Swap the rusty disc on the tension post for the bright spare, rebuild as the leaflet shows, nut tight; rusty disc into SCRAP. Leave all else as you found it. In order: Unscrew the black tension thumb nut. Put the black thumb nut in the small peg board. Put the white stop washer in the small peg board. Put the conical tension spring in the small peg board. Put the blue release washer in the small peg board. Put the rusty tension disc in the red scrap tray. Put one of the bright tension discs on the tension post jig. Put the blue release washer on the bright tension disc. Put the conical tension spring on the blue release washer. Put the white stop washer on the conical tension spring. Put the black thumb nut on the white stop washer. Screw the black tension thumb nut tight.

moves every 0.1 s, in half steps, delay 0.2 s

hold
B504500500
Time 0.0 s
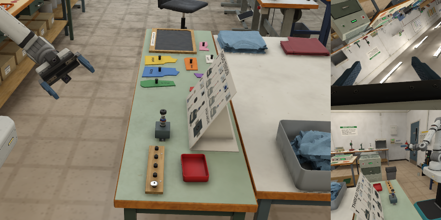C530 R436618481561507421573457552110e339550503

B513500500
B523500500
B526500500
B520500500
hold
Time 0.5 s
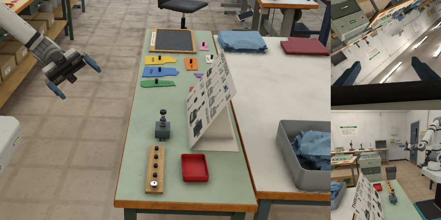C530 R444618481561508421573457552110e346550503

hold
hold
hold
hold
hold
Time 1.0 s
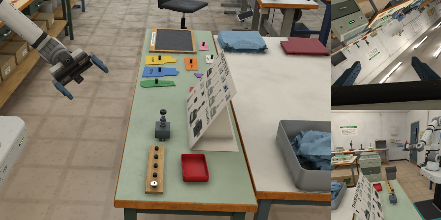C530 R446618481561508421573457552110e349550503

hold
hold
R505502509509504495460
R512506519518510487460
R523514533532516476460
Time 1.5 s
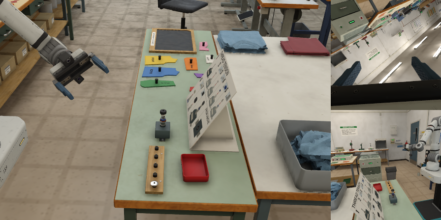C530 R446618481560508421573455551110e349550503

R530520545543522466460
R536524555550528460460
R541528562555532456460
R542532564556536454464
R542532564555538452500
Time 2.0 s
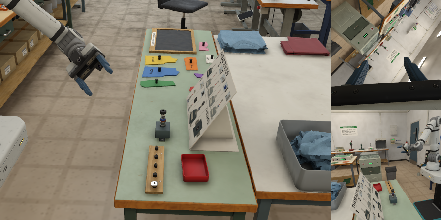C530 R454623493548523415562422514067e362552510

R542534564553540453500
R543538565553542453500
R543540565552544454500
R541542566550546455500
R542542568548550456500
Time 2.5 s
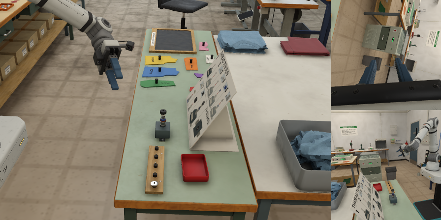C530 R465632509531547417520412457040e378557519

R542544568546552457500
R542548568545554458500
R542550568545554458500
R542550568544556461500
R543552570543558464500
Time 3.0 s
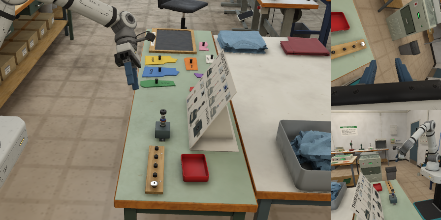C530 R475643527517569430463438430040e392566527

R545554569541560468500
R545556569540562470500
R543558570541564472500
R544558571541564475500
R544560571540566477500
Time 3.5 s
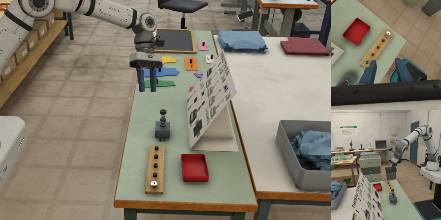C530 R486657545507588452417478449040e405576532

R544562571538568481500
R544564571537568484500
R544564571537566487500
R542562568535562492500
R537556560532556494500
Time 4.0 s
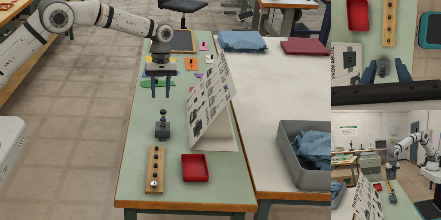C530 R499674565501599484400502507040e417590536

R528544546524544497500
R519528531518530498500
R509514515511516498500
hold
hold
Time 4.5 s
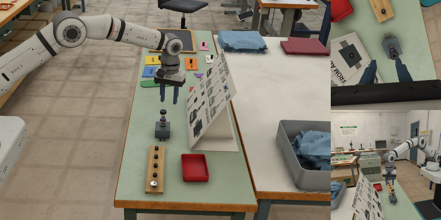C530 R504682574500600500407500536040e423599537

R500498500
hold
hold
R489514505
R479532508
R472546512
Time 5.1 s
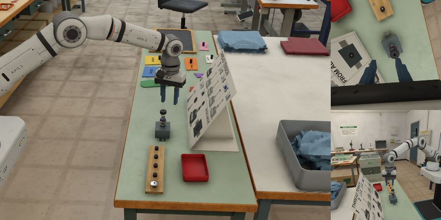C530 R503684574500600500407500536040e423599537

R474552511
R483548506
R492540503
R498522501
hold
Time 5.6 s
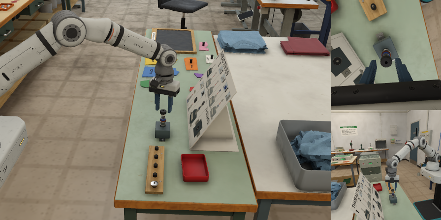C530 R499694576500600500407500536040e423600539

hold
R500498500500500500460
hold
hold
hold
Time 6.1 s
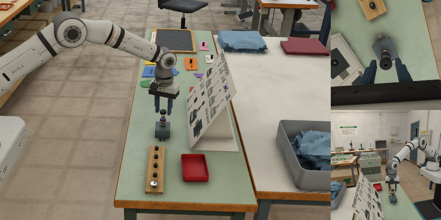C530 R499695576500600500407500536031e423600539

hold
hold
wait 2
R500500500500454500500
R500500500500410500500
R502500499500386500500
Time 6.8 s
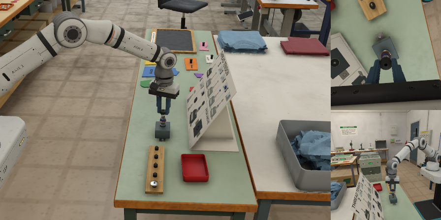C530 R499695576500600500404500527023e423600539

R502500499500384500500
R502500499500384500500
R502500499498384501500
R502500499498384501500
R502500499500384500500
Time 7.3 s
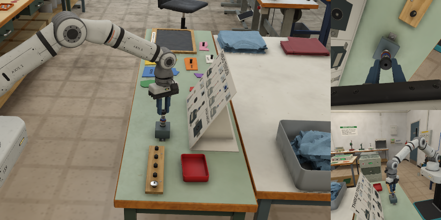C530 R499695576500600500425500434023e423600539

R503500501500384500500
R503500501500384500500
R503500501500384500500
R503500501500384500500
R503500501500384500500
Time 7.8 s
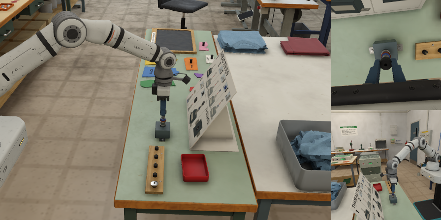C530 R498695576500600500516500401023e423600539

R504500502500382500500
R504500502500382500500
R502500503500384500500
R502500503500384500500
R502500503500384500500
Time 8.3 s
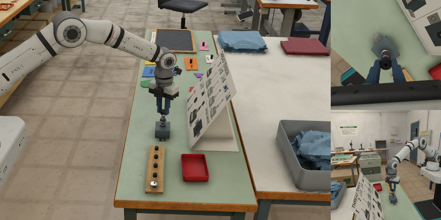C530 R499695576500600500592500461023e423600539

R502500503501384502500
R502500503501384502500
R499500503500384500500
R499500503500384500500
R499500503500384500500
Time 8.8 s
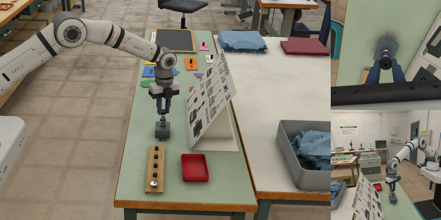C530 R499695576500600500576500565023e423600539

R499500503500384500500
R499500503500384500500
R498500501500390500500
R498500501500428500500
hold
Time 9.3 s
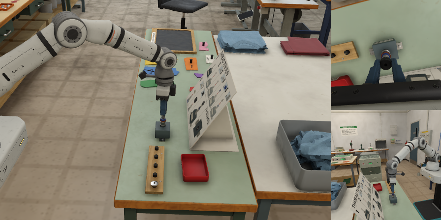C530 R499695576500600500496500600023e423600539

hold
R498500501500500500500
hold
hold
R498500501500500500510
R498500501500500500508
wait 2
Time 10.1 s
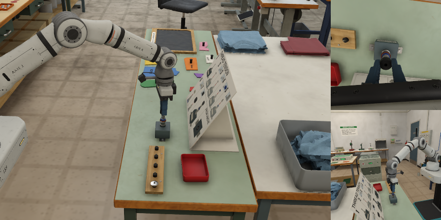C530 R499695576500600500483500599026e423600539

hold
hold
R500498500500524500500
R500498500500566500500
R500500500500598500500
R499500498500612500500
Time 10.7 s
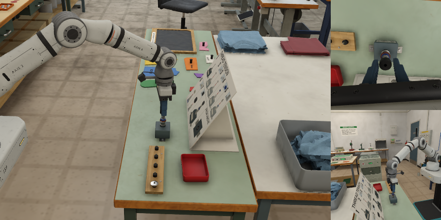C530 R499695576500600500512500599031e423600539

R499500498500614500500
R500498500500614500500
R500500500498612501500
R500500500498612501500
R500500500500612500500
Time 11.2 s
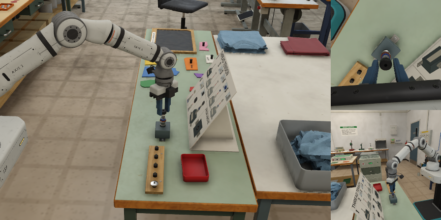C530 R499695576500600500584500554031e423600539

R500498500499612498500
R499500498500614500500
R500500500500614500500
R499500498500612500500
R500498500500612500500
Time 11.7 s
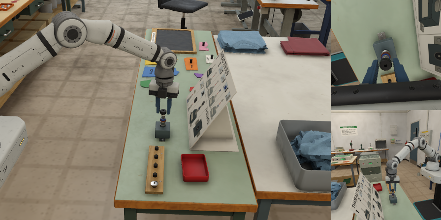C530 R499695576500600500587500451031e423600539

R498498501500612500500
R500500500500614500500
R499500498500614500500
R499500498500614500500
R500498500500612500500
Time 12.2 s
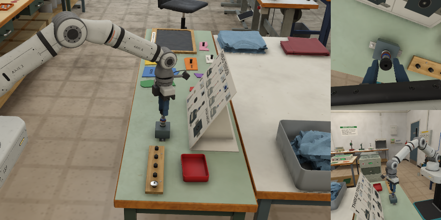C530 R499695576500600500518500402031e423600539

R500500500500612500500
R500500500500612500500
R500500500500612500500
R498498501499614498500
R498500501499614498500
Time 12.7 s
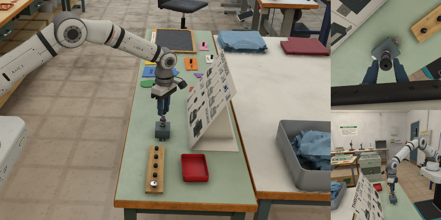C530 R499695576500600500428500430031e423600539

R498500501500612500500
R500500500500612500500
R502498499500612500500
R500498500500614500500
R500500500500590500500
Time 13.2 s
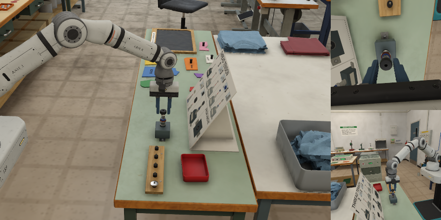C530 R499695576500600500402500521031e423600539

R500500500500548500500
hold
hold
R499500498500500500469
hold
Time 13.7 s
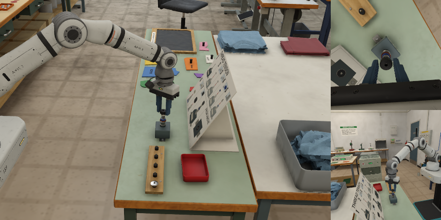C530 R499695576500600500419500558031e423600539

hold
hold
hold
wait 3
R500498500500452500500
R500498500500406500500
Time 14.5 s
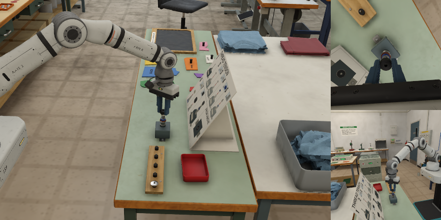C530 R499695576500600500419500558023e423600539

R500498500500382500500
R500498500500380500500
R500498500500380500500
R500498500500380500500
R500498500500380500500
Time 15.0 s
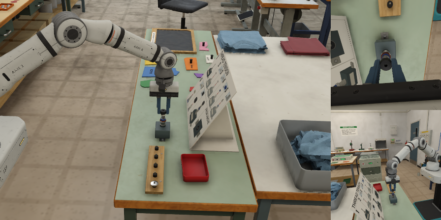C530 R499695576500600500402500480023e423600539

R500498500501378502500
R500498500501380502500
R500498500501380502500
R500498500500380500500
R500498500500380500500
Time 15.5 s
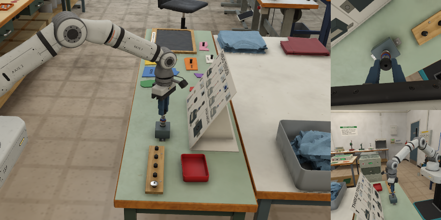C530 R499695576500600500468500405023e423600539

R500498500501380502500
R500498500501378502500
R500498500500378500500
R500498500500380500500
R500498500500380500500
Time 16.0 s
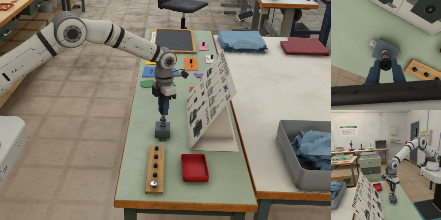C530 R499695576500600500574500433023e423600539

R500498500500380500500
R500498500500380500500
R500498500498380501500
R500498500498380501500
R500498500498378501500
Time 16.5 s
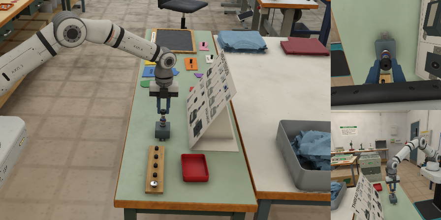C530 R499695576501600500596499530023e423600539

R500498500499378503500
R502498499498380501500
R502498499500380500500
R502498499500388500500
R502498499500426500500
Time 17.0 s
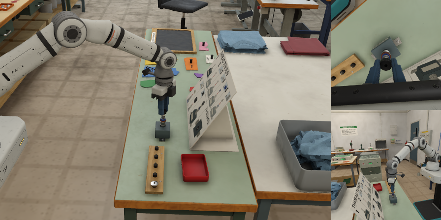C530 R499695576500600500532500595023e423600539

R500498500500468500500
hold
hold
R500498500500502500510
R500498500500502500508
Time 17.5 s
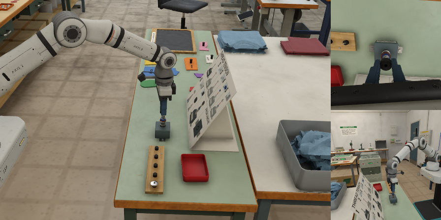C530 R499695576500600500489500599023e423600539

hold
hold
R500500500500506500500
R500502500500544500500
R500500500500584500500
R499500498500608500500
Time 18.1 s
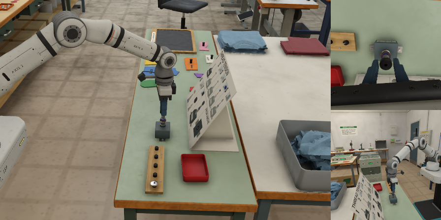C530 R499695576500600500500500600031e423600539

R499500498500612500500
R500500500500612500500
R500500500500612500500
R498500501500614500500
R498498501500614500500
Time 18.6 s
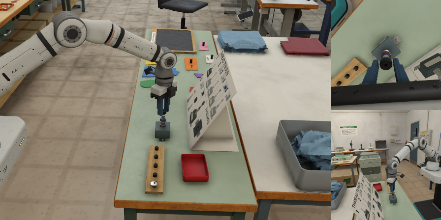C530 R499695576500600500575500566031e423600539

R500498500500612500500
R500498500500612500500
R500500500498612501500
R500500500498614501500
R500500500500614500500
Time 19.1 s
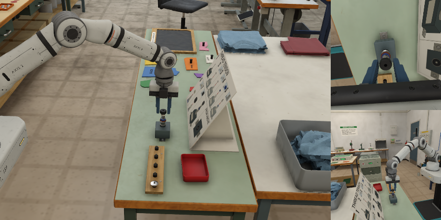C530 R499695576500600500596500474031e423600539

R499500498499612498500
R499498498500612500500
R498500501500612500500
R500500500500614500500
R500500500500614500500
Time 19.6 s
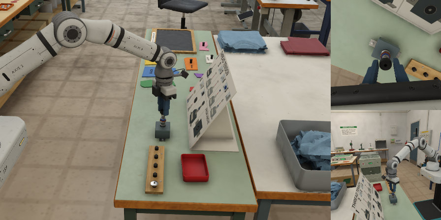C530 R499695576500600500532500405031e423600539

R500500500500614500500
R500500500499612498500
R500500500499612498500
R498498501500612500500
R499498498500612500500
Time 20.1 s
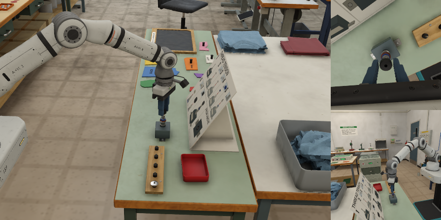C530 R499695576500600500439500421031e423600539

R500500500500612500500
R500500500499614498500
R500500500499614498500
R500498500500612500500
R500498500502606499500
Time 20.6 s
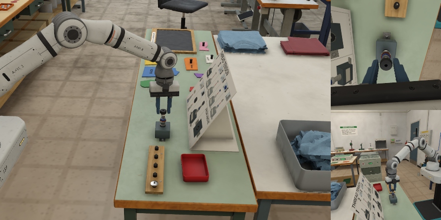C530 R499695576500600500400500507031e423600539

R500500500500570500500
hold
R498500501500504500500
R500500500499500498469
hold
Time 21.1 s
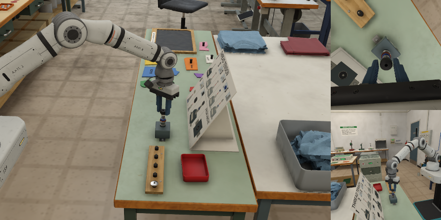C530 R499695576499600500422500563031e423600539

R500500500500500500500
hold
hold
hold
R500498500500454500500
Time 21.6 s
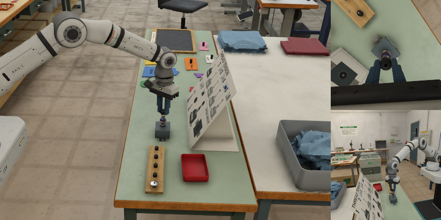C530 R499695576500600500422500563023e423600539

R500498500500406500500
R500498500501380502500
R500498500501380502500
R500498500501380502500
R500498500501380502500
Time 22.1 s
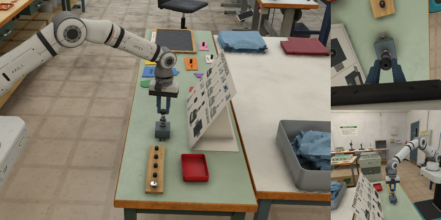C530 R499695576500600500400500496023e423600539

R500498500501380502500
R500498500501380502500
R500498500499380503500
R500498500498380501500
R500498500500380500500
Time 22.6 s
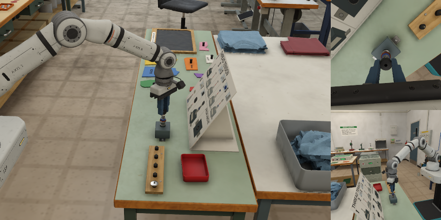C530 R499695576500600500453500412023e423600539

R500498500500378500500
R500498500500378500500
R500498500500380500500
R500498500500380500500
R500498500498380501500
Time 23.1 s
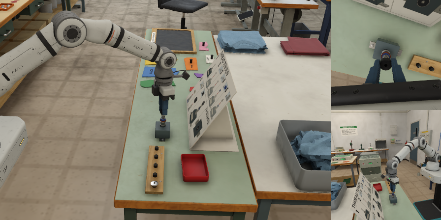C530 R499695576500600500553500415023e423600539

R500498500498380501500
R500498500500380500500
R500498500500378500500
R500498500500378500500
R500498500500380500500
